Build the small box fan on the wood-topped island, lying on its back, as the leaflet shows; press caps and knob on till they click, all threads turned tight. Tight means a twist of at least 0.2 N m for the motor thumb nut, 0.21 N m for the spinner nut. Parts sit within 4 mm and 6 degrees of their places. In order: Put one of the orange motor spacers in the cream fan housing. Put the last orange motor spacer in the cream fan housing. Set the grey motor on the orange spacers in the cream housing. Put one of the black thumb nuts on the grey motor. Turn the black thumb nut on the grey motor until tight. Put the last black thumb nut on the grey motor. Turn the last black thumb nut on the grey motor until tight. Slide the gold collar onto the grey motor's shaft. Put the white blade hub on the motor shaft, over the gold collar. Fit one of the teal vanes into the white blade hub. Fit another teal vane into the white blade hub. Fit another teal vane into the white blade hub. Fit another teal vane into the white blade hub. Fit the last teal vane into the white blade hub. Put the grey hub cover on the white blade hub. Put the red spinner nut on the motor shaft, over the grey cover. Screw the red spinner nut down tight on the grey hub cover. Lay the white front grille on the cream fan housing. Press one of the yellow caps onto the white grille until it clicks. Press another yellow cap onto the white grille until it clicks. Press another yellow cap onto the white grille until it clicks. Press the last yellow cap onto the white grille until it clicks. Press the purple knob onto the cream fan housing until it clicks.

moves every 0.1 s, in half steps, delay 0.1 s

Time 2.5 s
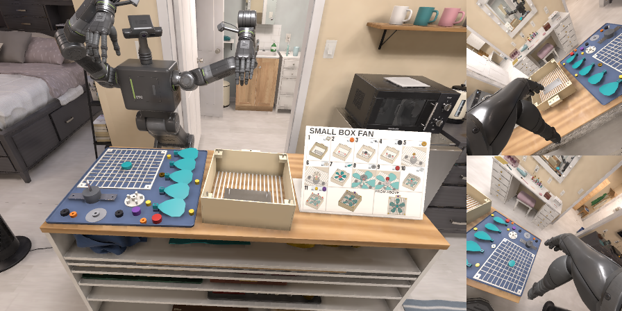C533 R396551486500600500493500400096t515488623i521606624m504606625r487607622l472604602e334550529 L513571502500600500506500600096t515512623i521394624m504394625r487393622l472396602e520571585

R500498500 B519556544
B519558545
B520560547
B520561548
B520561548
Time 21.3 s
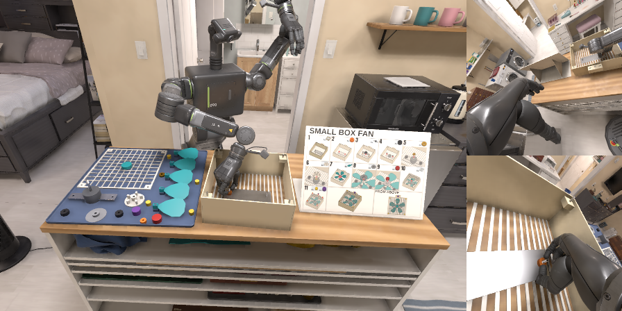C533 R501657427500600500435500424008t517530607i518562608m506544565r490543557l478541552e444591469 L560550542500600500460500592096t515512623i521394624m504394625r487393622l472396602e580541626

R500462500m500500506r500500504l500499503
R498430499t500497500m500499507
R496406499500498500500t500499499i500502499m500499505r500500504l501498504
R480392490500496500500m500500503r500497504e474444509
R460394478500492500500r500498504l501499503e454440510
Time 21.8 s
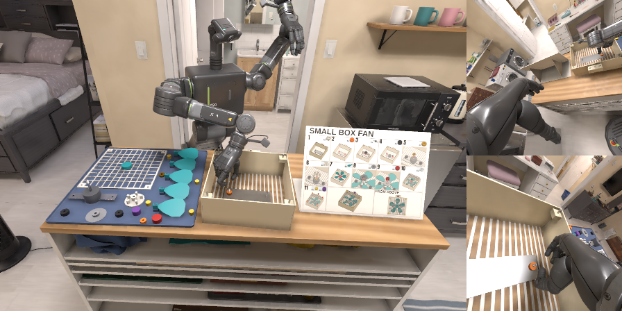C533 R501643427500600500435500424015t517525607i517568608m506543573r490542562l479539556e443586469 L560550542500600500460500592096t515512623i521394624m504394625r487393622l472396602e580541626

R428416461500486500500m500500501r500499503
R400438444500478500500l500500502
R379474434500474500500
R372496430500472500500e380512509
R369518431500472500500e383522515
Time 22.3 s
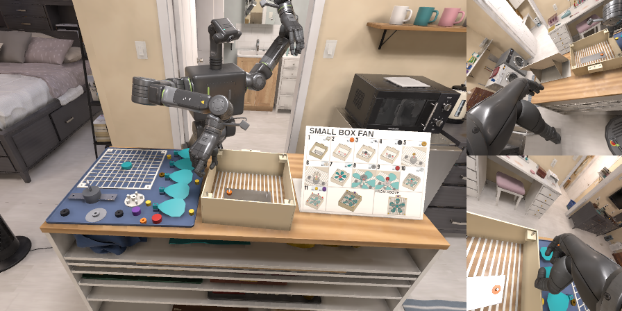C533 R476628414500600500450500413016t517525606i517569607m506543574r490540566l479539560e418578471 L560550542500600500460500592096t515512623i521394624m504394625r487393622l472396602e580541626

R374528432500472500500e391526521
R375534433500472500500e402532523
R377538434499472502500e415534524
R381544435499474502500e428534525
R393546440497476500500
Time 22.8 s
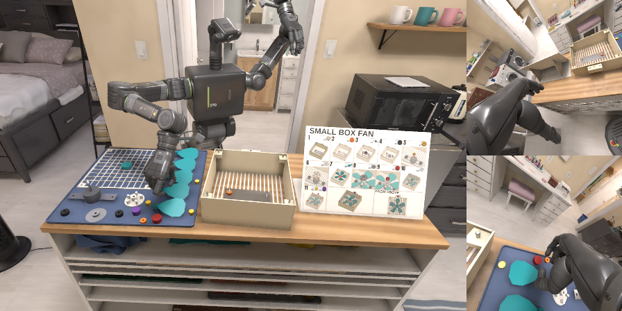C533 R448636399500600501470501405016t517525606i517569607m506543574r490540566l479539560e399584476 L560550542500600500460500592096t515512623i521394624m504394625r487393622l472396602e580541626

R416556453498482499500
R443562468498488499500
R472558483500494500500
R488548492
R497528497499498502500
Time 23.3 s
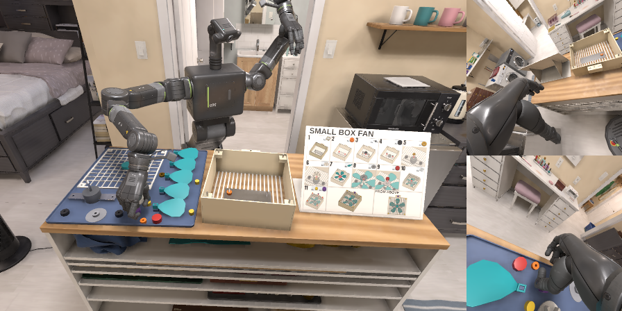C533 R432649391500600501481501402016t517525606i517569607m506543574r490540566l479539560e390592479 L560550542500600500460500592096t515512623i521394624m504394625r487393622l472396602e580541626

hold
hold
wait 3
R504498501
R506498502
hold
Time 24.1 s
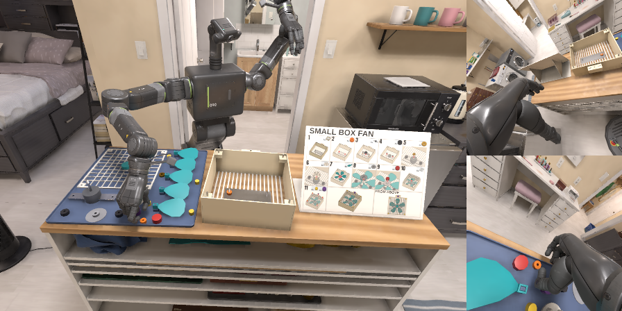C533 R432652391500600500482500402016t517525606i517569607m506543574r490540566l479539560e390593479 L560550542500600500460500592096t515512623i521394624m504394625r487393622l472396602e580541626

hold
hold
R503506500
R503514500
R503522500
R503524500
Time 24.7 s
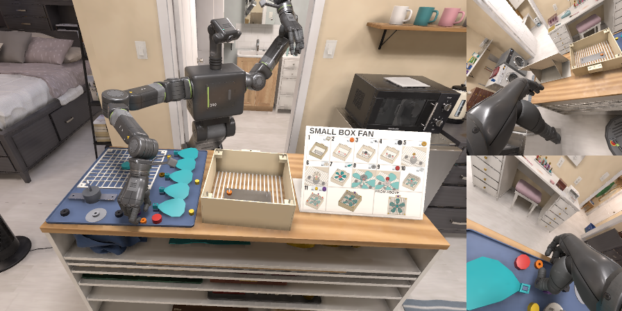C533 R432654391500600500482500402016t517525606i517569607m506543574r490540566l479539560e390594478 L560550542500600500460500592096t515512623i521394624m504394625r487393622l472396602e580541626

R503524500
R502520501
R500512500
hold
hold
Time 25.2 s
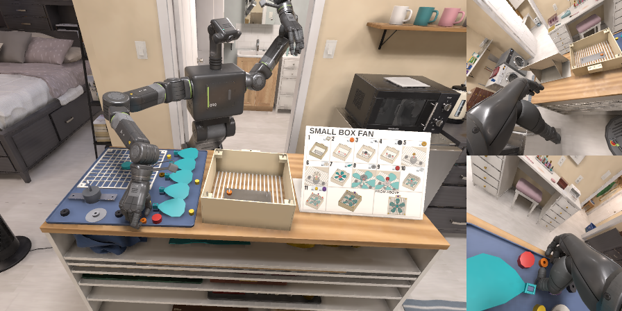C533 R432658391500600500482500402016t517525606i517569607m506543574r490540566l479539560e391596478 L560550542500600500460500592096t515512623i521394624m504394625r487393622l472396602e580541626

hold
Rt500505500i500495500
hold
Ri500495500
Ri500495500
Rt500501500i500495500
Rt500502500i500495500
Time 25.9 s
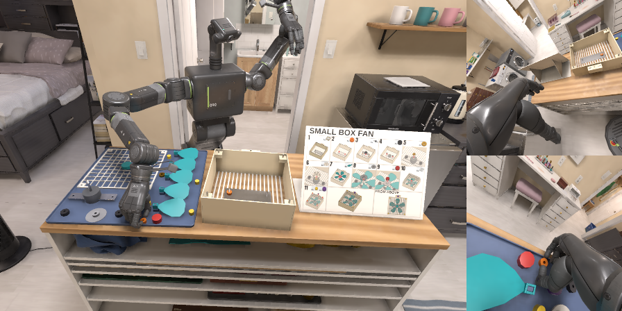C533 R432658391500600500482500402008t517530606i518563608m506543574r490540566l479539560e391596478 L560550542500600500460500592096t515512623i521394624m504394625r487393622l472396602e580541626

Rt500503500i500495500
Rt500500499i500499499
Rt501503498i501496498m500500499r500500498l500501499
Rt501506497i501494496m500500497r500500497l501500497
Rl501500497
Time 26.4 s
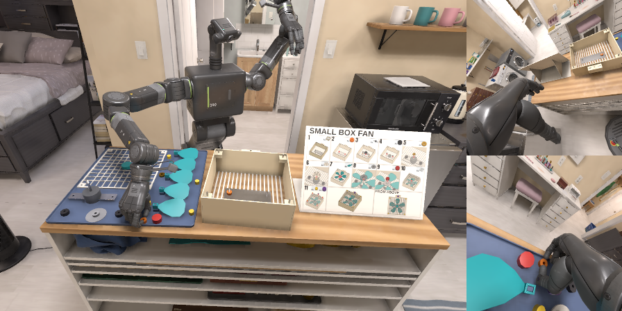C533 R432658391500600500482500402006t517530606i518560608m506543574r490540566l479539559e391596478 L560550542500600500460500592096t515512623i521394624m504394625r487393622l472396602e580541626

Ri501493496m500500497r500500497l501501497
Rm500500497r500500497l501500497
Rm500500497r500500497l500500498
Rm500500497r500500497l500500498
R503496500
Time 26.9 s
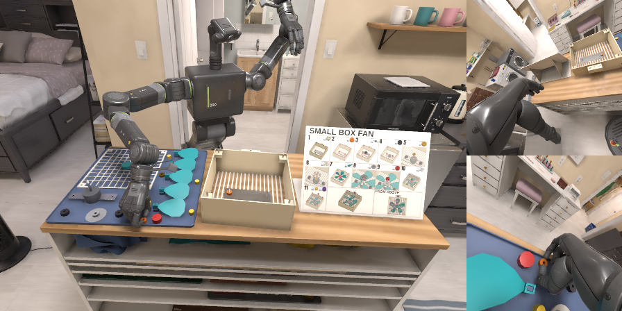C533 R432658391500600500482500402005t518531607i518560608m506543569r490540561l479539555e391596478 L560550542500600500460500592096t515512623i521394624m504394625r487393622l472396602e580541626

R504484501m500500497r500501497l500501498e500490500
R507466501e502480501
R516440503500498500500
R530420508500496500500t500506496m500501498r499501499l500501499
R559418520500492500500
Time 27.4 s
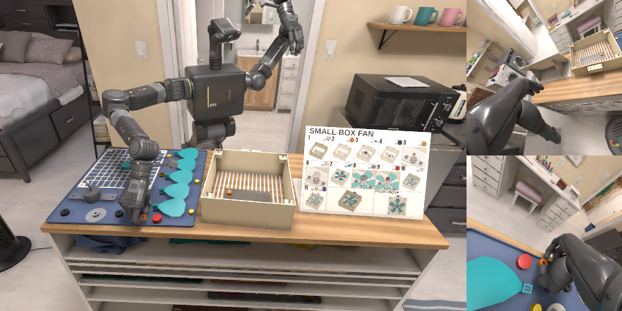C533 R434650391500600500482500402006t518531607i518560608m507543565r491541557l479541552e391591478 L560550542500600500460500592096t515512623i521394624m504394625r487393622l472396602e580541626

R590420528500488500500
R613426535500484500500m500501499r500501499e542462486
R621432537500482500500e550464483
R624438540502482501500e557464484
R627440540502482501500e561468485
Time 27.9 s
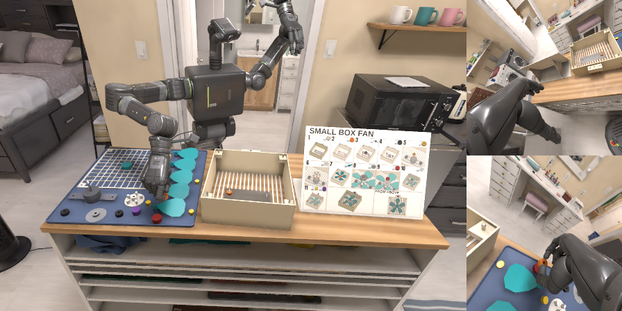C533 R454635397500600499492499400006t518531607i518560608m506545563r490542556l478541551e398585476 L560550542500600500460500592096t515512623i521394624m504394625r487393622l472396602e580541626

R630454543500482500500e571470483
R636468542501480498500e575478484
R635494544501480498500e581486483
R636510542500480500500
R635528544500480500500
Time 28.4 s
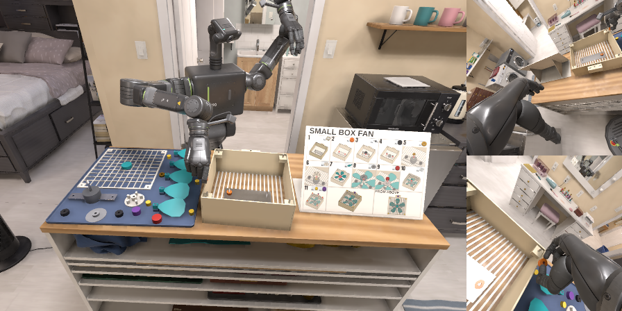C533 R485625407500600500508500400006t518531607i518560608m506545563r490543556l478541551e415579472 L560550542500600500460500592096t515512623i521394624m504394625r487393622l472396602e580541626

R633534542500480500500
R632538541500482500500e595514495
R632540541498482499500e602514499
R624544540498482499500e598522504
R610546535500484500500e588526508
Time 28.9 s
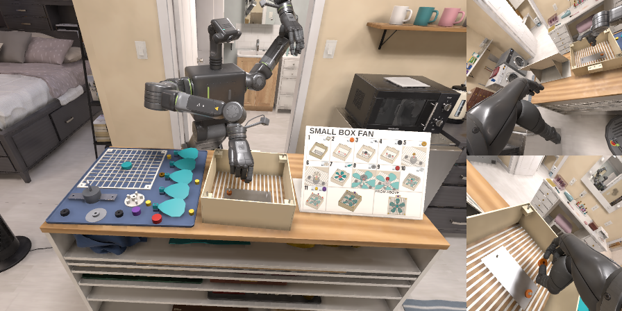C533 R517633417500600500524500403006t518531607i518560608m506545563r490543556l478541551e438581470 L560550542500600500460500592096t515512623i521394624m504394625r487393622l472396602e580541626

R583554527500488500500
R556558518500492497500
R527554508500496497500
R513540503
R504522501
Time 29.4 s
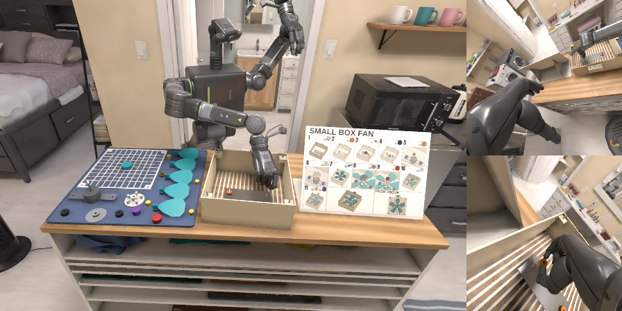C533 R536646423500600500533500406006t518531607i518560608m506545563r490543556l478541551e453589471 L561550542500600500460500592096t515512623i521394624m504394625r487393622l472396602e580541626

hold
hold
hold
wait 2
R498498499
R496498499
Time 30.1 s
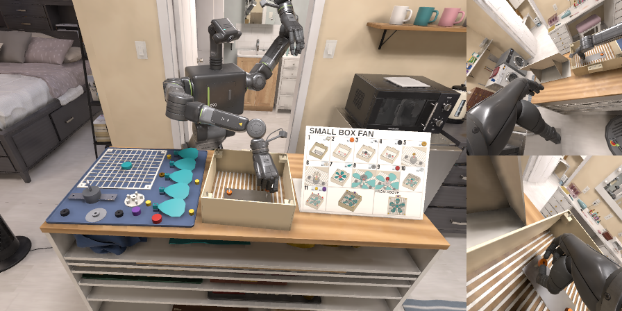C533 R537649423500600500533500406006t518531607i518560608m506545563r490543556l478541551e453590471 L560550542500600500460500592096t515512623i521394624m504394625r487393622l472396602e580541626

R496500499
R497500497
hold
hold
hold
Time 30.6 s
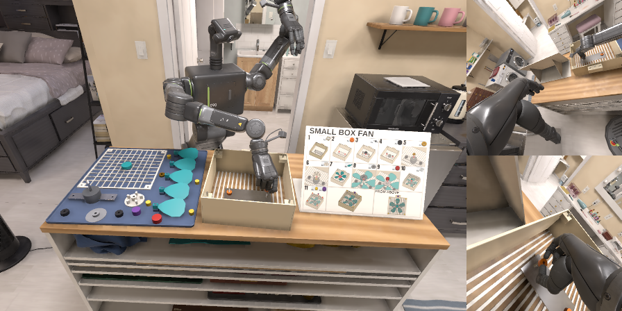C533 R536649423500600500533500406006t518531607i518560608m506545563r490543556l478541551e453590470 L560550542500600500460500592096t515512623i521394624m504394625r487393622l472396602e580541626

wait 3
R502500501
R502502501
R502504501
R502506501
R500508500
R500510500
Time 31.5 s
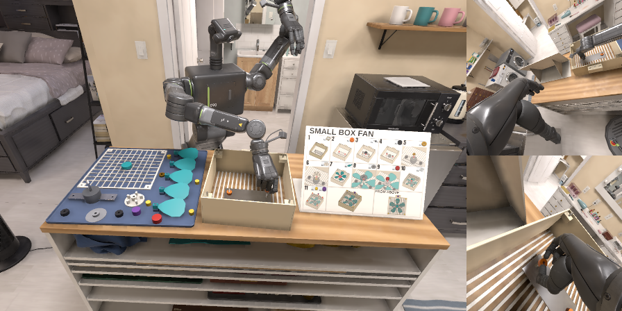C533 R537650423501600500533500406006t518531607i518560608m506545563r490543556l478541551e453591470 L560550542500600500460500592096t515512623i521394624m504394625r487393622l472396602e580541626

R498510499
R499512502
R499512502
R500512500
R500512500
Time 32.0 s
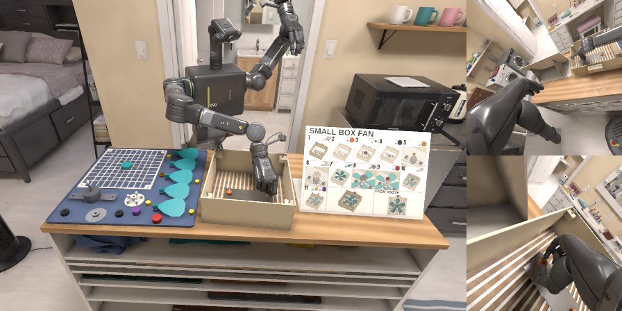C533 R537653423500600500533500406006t518532607i518561608m506545563r490543556l478541551e453592470 L560550542500600500460500592096t515512623i521394624m504394625r487393622l472396602e580541626

R500512500t499505496
R500510500
R500510500
R500512500
R500512500
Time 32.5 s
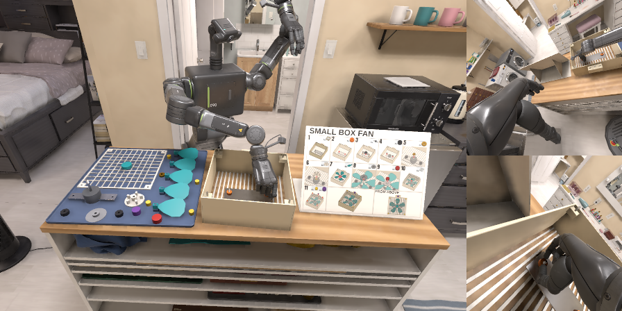C533 R537656423500600500533500406006t517532607i518561608m506545563r490543556l478541551e453594470 L560550542500600500460500592096t515512623i521394624m504394625r487393622l472396602e580541626

R500510500
hold
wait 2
Rt500503498i501496498
Rt501500500i500499500
Rt500499500i500501500
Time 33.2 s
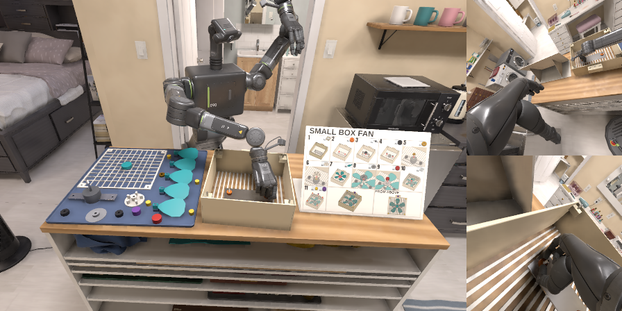C533 R537657423501600500533500406006t517532607i518561608m506545563r490543556l478541551e454595470 L560550542500600500460500592096t515512623i521394624m504394625r487393622l472396602e580541626

R500496500t500498500i500502500
R500490500t500497500i500503500
R500482500t499494500i499507500m500499505r500498503l500499503e502484501
R498476499m500499506r500498506
R500474500m500500506r500498506l501497504
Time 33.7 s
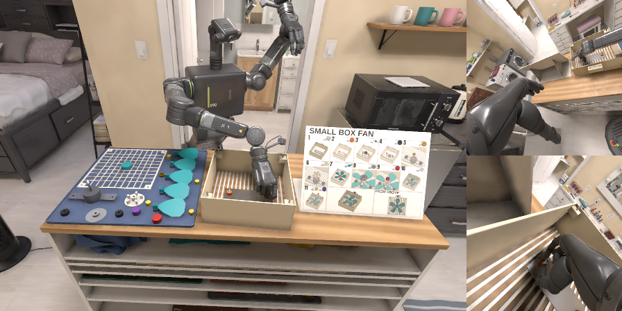C533 R537656423500600500533500406012t517528607i518565608m506545564r490542557l478541552e454594470 L560550542500600500460500592096t515512623i521394624m504394625r487393622l472396602e580541626

R498482499m500500506r500500502l501499505
Rm500499505r500500502
R498498499m500499504r500500502
Rl500500502
Rr500500502
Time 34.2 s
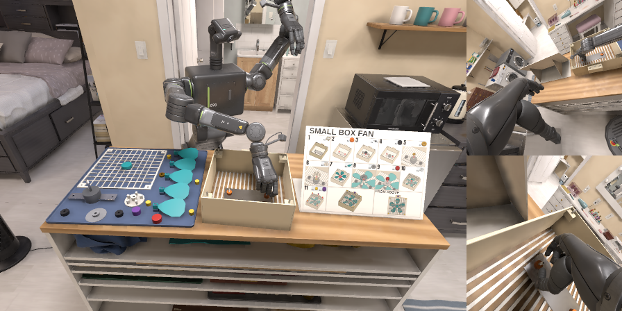C533 R537652423501600500533500406016t517525607i517569608m506543574r490540564l479539559e453592470 L560550542500600500460500592096t515512623i521394624m504394625r487393622l472396602e580541626

Rt501500501i500501502m500500501
Rt501495508i500508510m499501511
R500500500t501482516i501522516m498511532
Rt500471515i504531512m499540546r500500501
Rt500471507i506523505m501559536
Rt499481501i505510501m502543516
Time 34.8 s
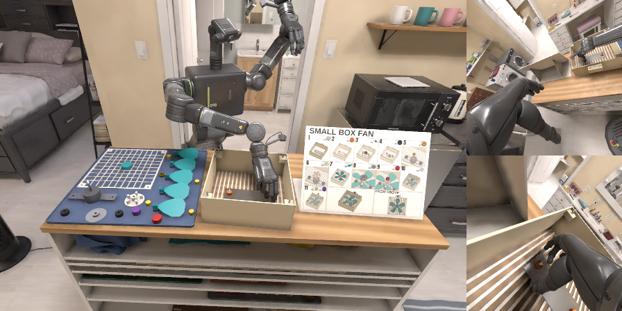C533 R537652423500600500533500406079t518497624i520601625m505580623r490540566l479539560e453592470 L560550542500600500460500592096t515512623i521394624m504394625r487393622l472396602e580541626

Rt498492499i503505499m501524501
Rt498497499m500510499
Rm500506500
Rt499499500
hold
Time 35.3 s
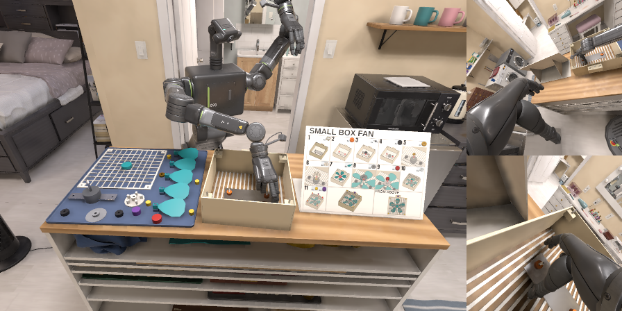C533 R537652423500600500533500406096t515487623i523606624m506606625r490540566l479539560e453592470 L560550542500600500460500592096t515512623i521394624m504394625r487393622l472396602e580541626

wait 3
R497480500499500502500t500510501i500491501m500495500
R493460499t500515501i500485501m500489500
R470444498t500515501i500485501m500488500
R445442497500504500500t500506500i500494500m500488500
R409440495500506500500t500505500i500496500m500495500e412456492
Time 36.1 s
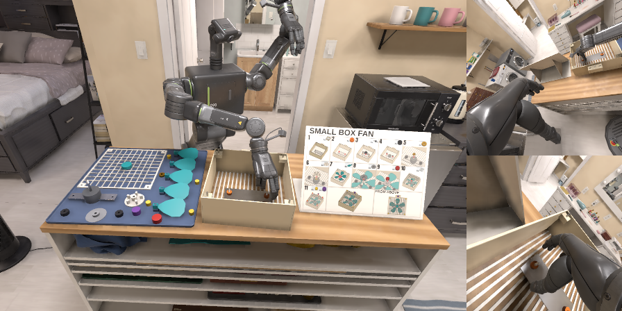C533 R535647423500600499533499406077t515502624i523591625m506596625r490540566l479539560e451589470 L561550542500600500460500592096t515512623i521394624m504394625r487393622l472396602e580541626

R388438495502508501500t500503500m500495500
R371436493502508501500t500506500i500498500m500499500
R369438494503508500500t500501500m500498500
R366438492500508500500e382472516
R368442493502508501500e384474526
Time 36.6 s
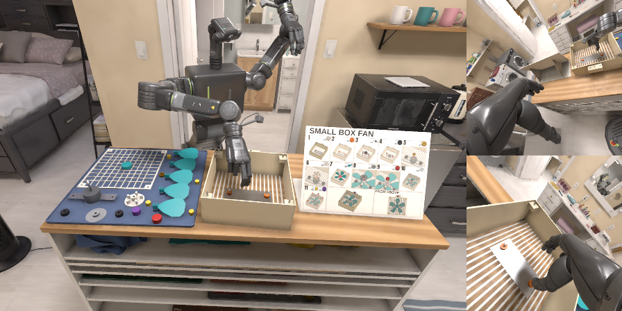C533 R509632422500600499527499404065t515508624i523587625m506589625r490540566l479539560e426580470 L560550542500600500460500592096t515512623i521394624m504394625r487393622l472396602e580541626

R362458493502508501500m500499500
R359478494502508501500
R356498491502510501500
R358510492502510501500e392528544
R356518491502510501500e397530551
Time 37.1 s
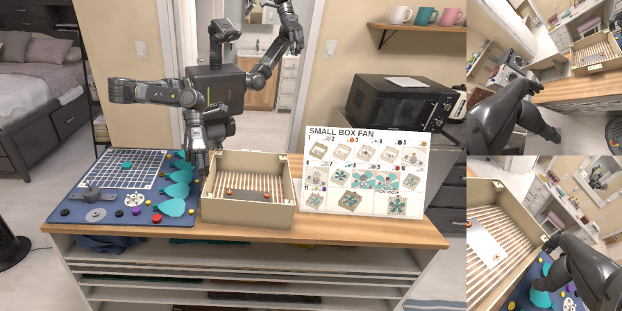C533 R475624421500600499520499402066t515507624i523587625m506588625r490540566l479539560e398579477 L560550542500600500460500592096t515512623i521394624m504394625r487393622l472396602e580541626

R358520492500508500500e400530559
R358520492500508500500
R358522492500508500500
R361522492502510501500
R361522492502510501500
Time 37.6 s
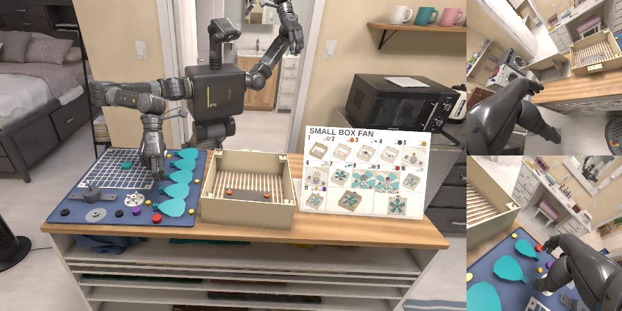C533 R440629419500600500513500401066t515507624i523587625m506588625r490540566l479539560e374588492 L560550542500600500460500592096t515512623i521394624m504394625r487393622l472396602e580541626

R361522492502510501500
R361522492499510502500
R361520492499510502500
R362520493499508502500
R375520494500508500500
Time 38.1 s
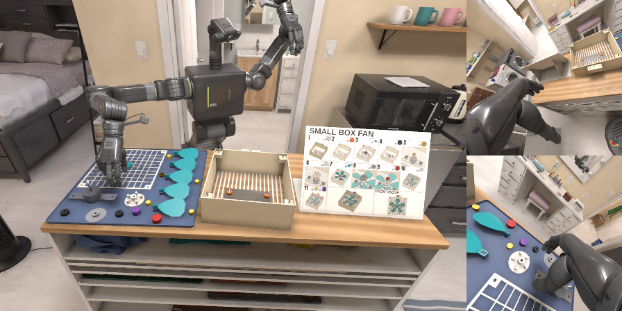C533 R402635418500600500504500400066t515507624i523587625m506588625r490540566l479539560e360599510 L560550542500600500460500592096t515512623i521394624m504394625r487393622l472396602e580541626

R393518494500506500500
R420526494502506501500
R443534495
R471538496
R489534498
